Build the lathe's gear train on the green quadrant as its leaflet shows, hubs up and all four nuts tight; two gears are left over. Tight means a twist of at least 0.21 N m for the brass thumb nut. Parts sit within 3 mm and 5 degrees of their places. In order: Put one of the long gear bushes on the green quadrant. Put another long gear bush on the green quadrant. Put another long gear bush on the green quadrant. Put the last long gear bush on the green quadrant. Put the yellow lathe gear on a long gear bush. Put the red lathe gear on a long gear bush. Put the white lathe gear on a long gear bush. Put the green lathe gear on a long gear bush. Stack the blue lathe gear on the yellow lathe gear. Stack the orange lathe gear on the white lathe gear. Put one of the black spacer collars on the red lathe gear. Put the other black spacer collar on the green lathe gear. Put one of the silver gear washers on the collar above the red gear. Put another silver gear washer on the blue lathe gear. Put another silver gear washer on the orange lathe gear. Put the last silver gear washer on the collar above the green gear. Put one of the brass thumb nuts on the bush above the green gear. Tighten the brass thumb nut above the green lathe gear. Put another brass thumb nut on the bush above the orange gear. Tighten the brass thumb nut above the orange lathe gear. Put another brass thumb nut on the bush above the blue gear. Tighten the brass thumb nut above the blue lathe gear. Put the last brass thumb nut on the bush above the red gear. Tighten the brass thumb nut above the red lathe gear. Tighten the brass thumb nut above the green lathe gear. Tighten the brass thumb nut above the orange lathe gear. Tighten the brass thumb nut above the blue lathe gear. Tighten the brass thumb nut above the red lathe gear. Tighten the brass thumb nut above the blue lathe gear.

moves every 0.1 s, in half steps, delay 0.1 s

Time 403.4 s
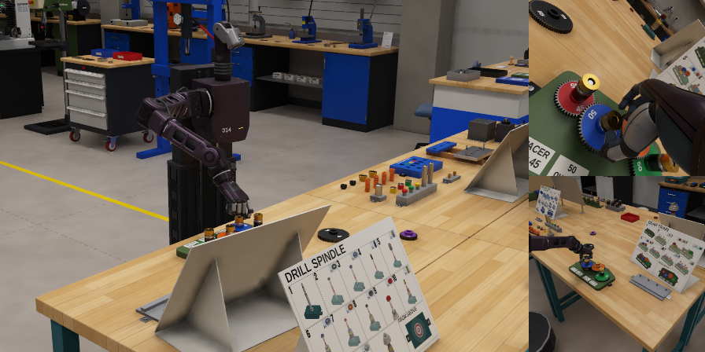C516 R482673740499600500577500436023t513515590i514564591m505537562r492533555l482533550e411603786

hold
Rt500504500i500495500
R500500502
Ri501495500
Rt501503500i501495500
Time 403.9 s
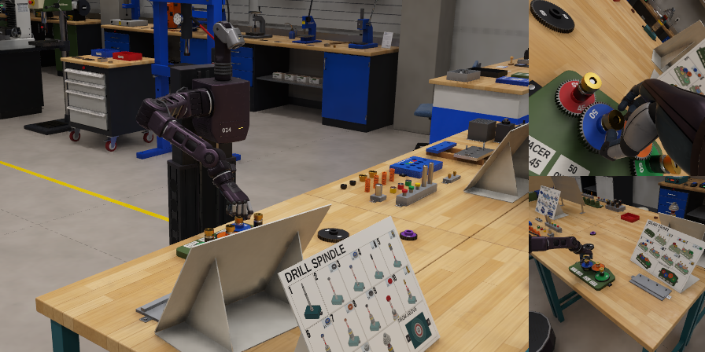C516 R482673740500600500577500436019t513517590i514560591m505537562r492533555l482533550e411603786

Ri501495500
Rt501502500i499500500
R500498504t500499500i500499499
Rt500506498i501492497m500500499r500501499l500500499
Rt501513495i503485493m500500497r500500497l500500498
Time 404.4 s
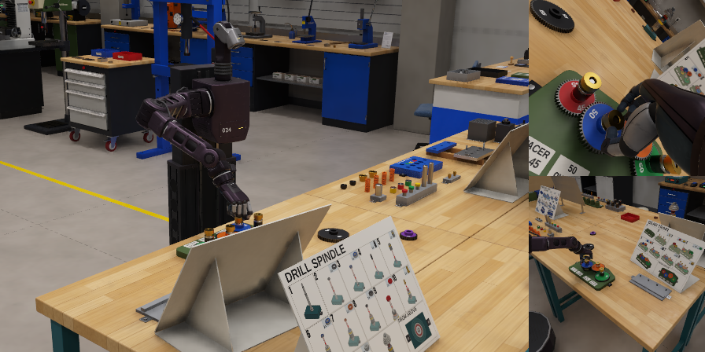C516 R482673740499600500577500436015t514520590i514558592m505537562r492533555l482533550e411603786

Rt502518493i504481490
R500500504500502500500m500500497l501500498
R500504504500514500500t502519492i504481489m500500497r500500498l501500498
R500506504500528500500r500500498
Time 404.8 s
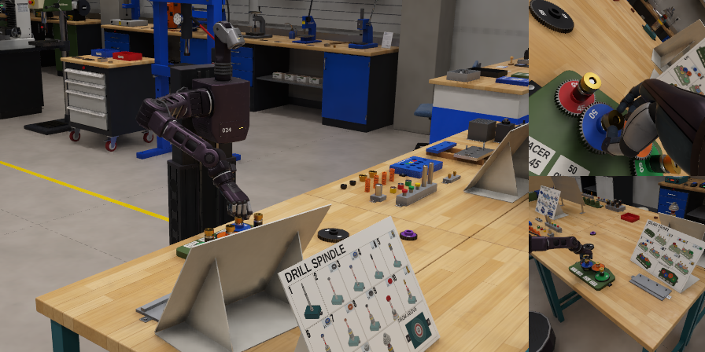C516 R482673740499600500576500435013t514521590i514557592m505537559r492533553l482533548e411603786

R500506502500538498500m500500497r500500498l500500498e498512500
R500506502500542500500t504518492i504480489r500500498l500500498
R498506502500544500500
R498506502500544500500m500500498r500500498l500500498
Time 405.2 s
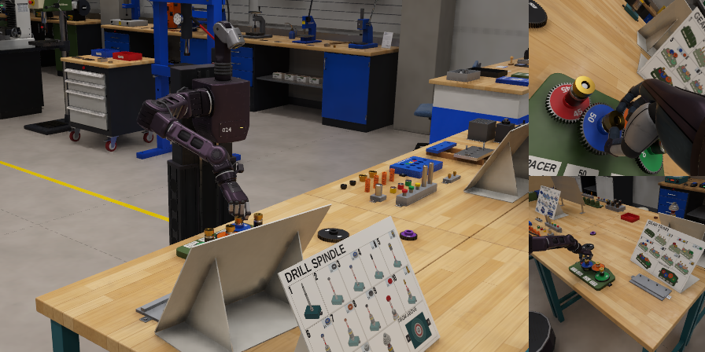C516 R482673740500600500557500418013t511521590i515557592m505537555r492533550l482533546e411604786

R498506502500544500500
R498506502500542500500
R496506502500532500500t508518492m500501499r500501499l500501499
R496506502500522500500
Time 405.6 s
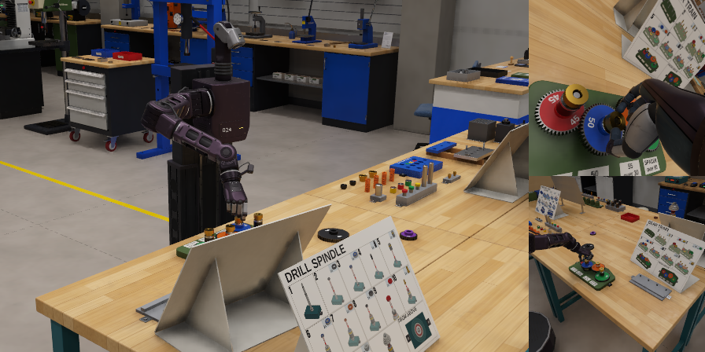C516 R483673740501600500531500405013t509522590i515557592m505537554r492533548l482533544e415605785

R496506502500516502500
R496506502500516502500
R496506502500516500500i504481490r499501499l500501499
R500498502500496500500
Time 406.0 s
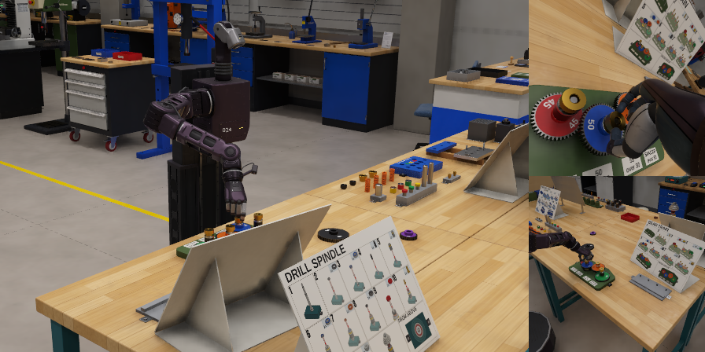C516 R483673740500600500523500403013t509522590i515557592m505538553r492534548l482534543e417605785

Rt510519492
hold
Rt508519491r500501500
hold
Rt505511496i502489495
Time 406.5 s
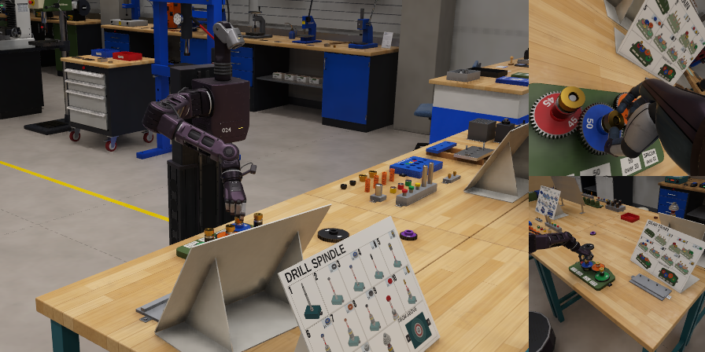C516 R482673740500600500526500403013t511521590i514556592m505538553r491536547l482535543e416605785

R502496504t500501500i500499500r500499500
R504494502t500498500i500502500
Rt499495500i499504500
Rt500493500i499508499m500499502r500500501l500500501
Rt501495500i499506499m500499505r500500503l501498502
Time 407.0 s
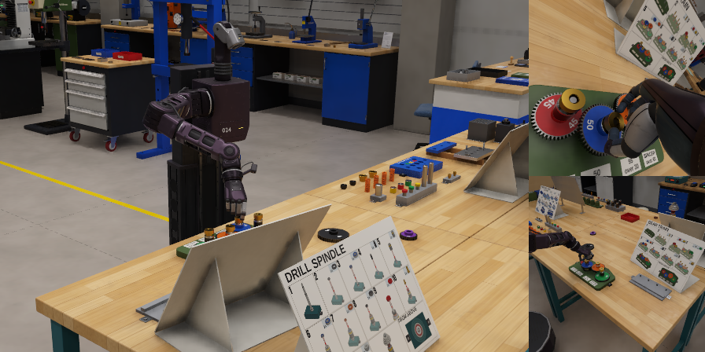C516 R483673740500600500526500403016t511519590i514558592m505538553r492535547l482535543e416605785

Rt502498500m500500505r500501504l500498504
R500496504t502500500m500500505r500499505l500499503
R500484504500494500500t502500500m500500504r500500503l500501504
R502470504500488500500m500499504r500500503l501500504
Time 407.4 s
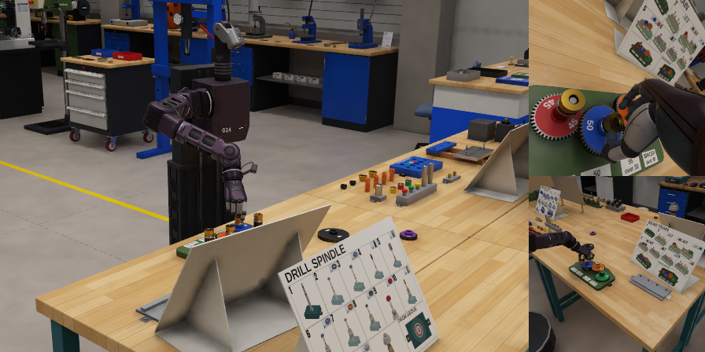C516 R483673740500600500526500403023t512515591i513564591m505537558r492535551l482533546e416605785

R512464509500478500500i500499500r500500502
R523468515500468500500m500500501
R533478520500462500500r500500501
R537488522500462500500r500500501
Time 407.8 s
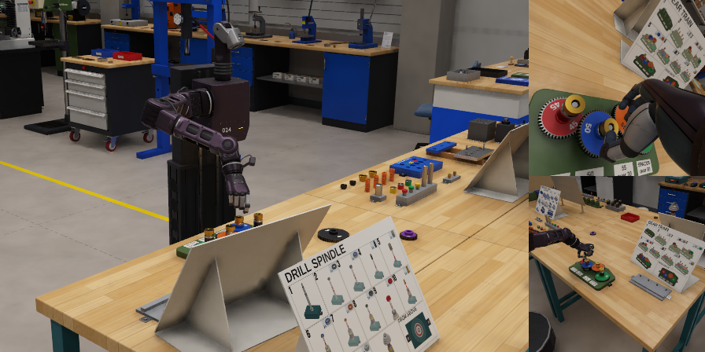C516 R485667742500600500540500408023t513515591i513564591m505536562r492534554l482533550e414602785

R539498522500462500500
R539504522500462498500
R533516520500462498500
R527528515500462500500
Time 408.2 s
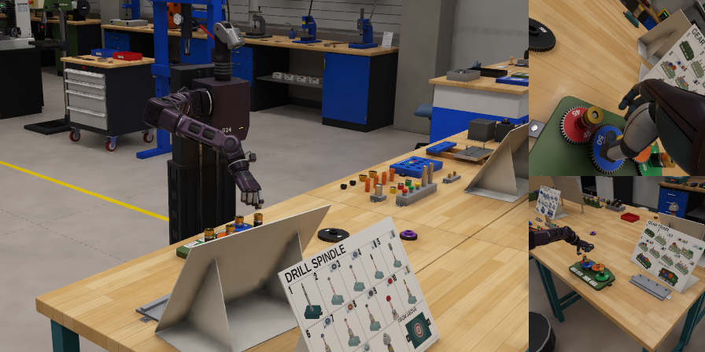C516 R492666745500600500563500422023t513515591i513563591m505537562r492534555l482533550e416602785

R515534511500474500500
R506534506500486500500
R502522504
Re502500500
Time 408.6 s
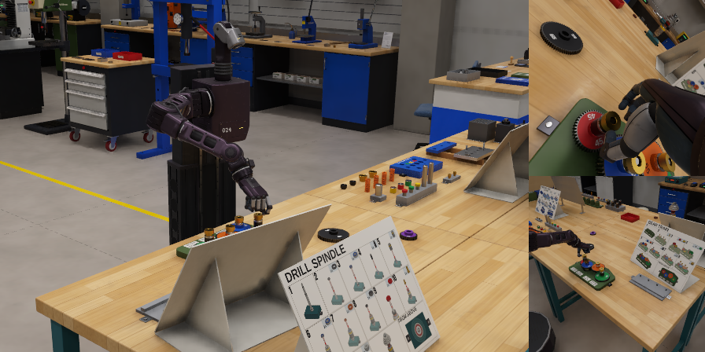C516 R496672747500600500577500436023t513515591i513563591m505537562r492534555l482533550e419605784

hold
hold
hold
Rt501505500i501495500
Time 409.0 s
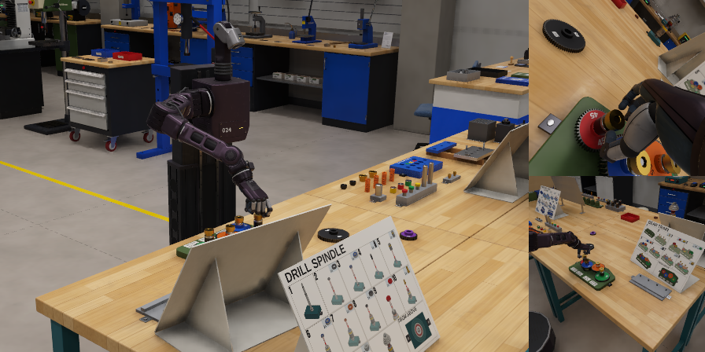C516 R496673747500600500577500436023t513515591i513563591m505537562r492534555l482533550e419605784

hold
hold
Rt500503500i500495500
Ri499500500
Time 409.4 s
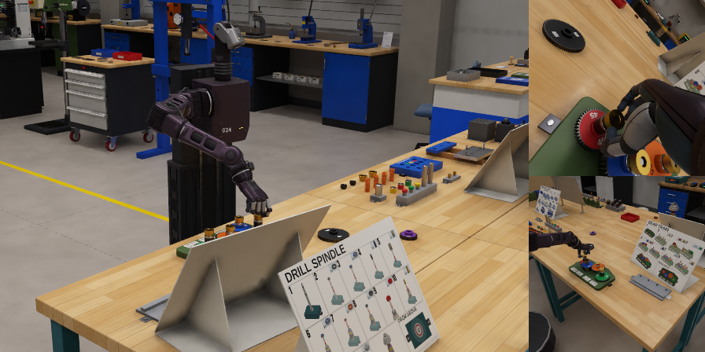C516 R496673747500600500577500436016t514519591i514559591m505537562r492534555l482533550e419605784

Rt500502500i500501500
Rt500500499i501497499
Rt501508497i502489496m500500498r500500498l500500498
Rt501515494i503482492m500500497
Rt501517493i503482491r500500498
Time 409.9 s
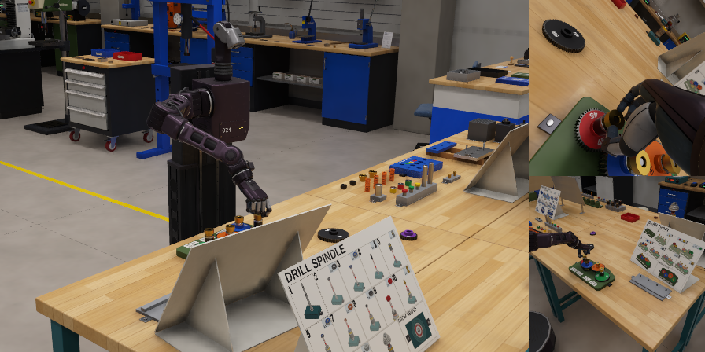C516 R496673747500600500577500436013t514521590i514557591m505537560r492534554l482533549e419605784

R500500504500506500500t502518492i504481490m500500497r500500498l501500498
R500504502500520500500t502516493i504482491r500500498
R500506502500532500500t502518492i504481490m500500497r500500498l501500498
R500506502498540500500t503518492r500500498l500500498
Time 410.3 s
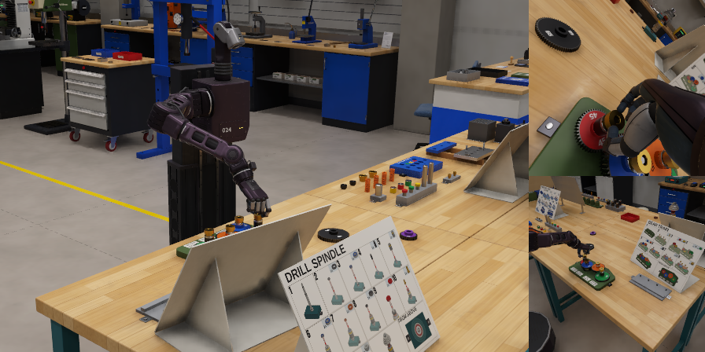C516 R496673747500600500571500430013t513521590i514557591m505537558r492534552l483533547e420605784

R498504500500542500500m500500497r500500498
R498504500500544500500t505518492r500500498l500500498
R498504500500544500500
R498506502500544500500m500501498r500501498
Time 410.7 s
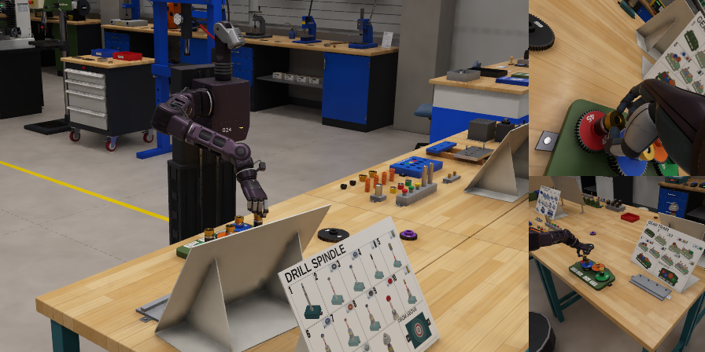C516 R497673747500600500545500411013t511522590i514557591m505537554r492534549l482533544e423606784

R498504502500538500500
R498504502500528502500
R498504502500520502500
R496504502500516500500t509518492r499501499l500501499
